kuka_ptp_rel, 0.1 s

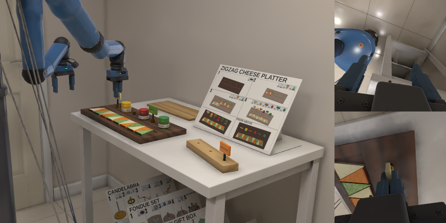R joints -51 49 37 0 -85 -49, 464 259 87, 0 0 -100, 99 17 0, 7. L joints 55 -7 121 0 -114 55, 251 462 92, 0 0 -100, 94 34 0, 85. Torso joints 782. Base. Camera -188 -1522 520, 45 86 -26, 89 -46 2

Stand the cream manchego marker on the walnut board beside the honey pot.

R: PTP_REL {A1 0.01, A2 0.14, A3 -0.37, A4 0.12, A5 0.18, A6 -0.03}
R: GRIP(4.3)
